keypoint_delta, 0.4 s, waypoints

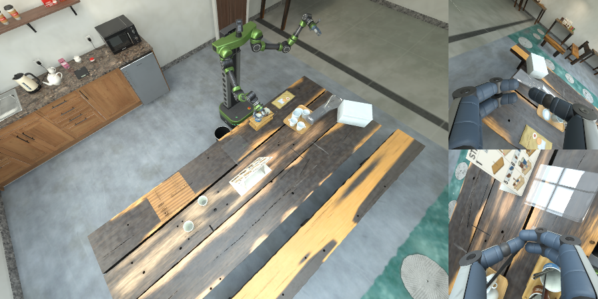R 243 1506 1102, 7 86 -50, -90 27 35, 0, tips 0 -7 129, 12 3 130, -12 9 132. L 926 1252 1960, 69 51 -51, -37 -37 -86, 14, tips 0 16 129, 12 -15 131, -12 -15 131. Base. Camera 1850, -6 89 46, 100 6 0

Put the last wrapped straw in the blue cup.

R513505524473490482471485479t500502499i500500500m500495497 L497499499499497495503500503t500501500i500500500m500500500 B500500500
